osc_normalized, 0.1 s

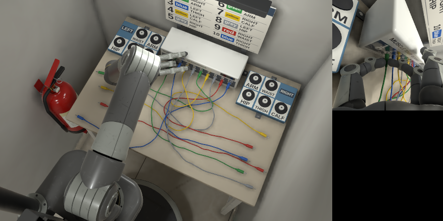R 704 146 50, 74 -46 -49, 9 -65 75, 4, tips 0 -17 158, 30 95 177, 0 10 161, -30 94 176. Base. Camera 61 -271 1470, 29 21 -93, 52 -85 -3

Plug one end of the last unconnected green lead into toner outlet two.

[0.000, 0.000, 0.000, 0.000, 0.000, 0.000, 0.98, 0.000, -0.031, 0.013, 0.000, 0.000, 0.000, 0.000, 0.050, 0.019, 0.000, 0.000, 0.000, 0.000, 0.000, 0.000]
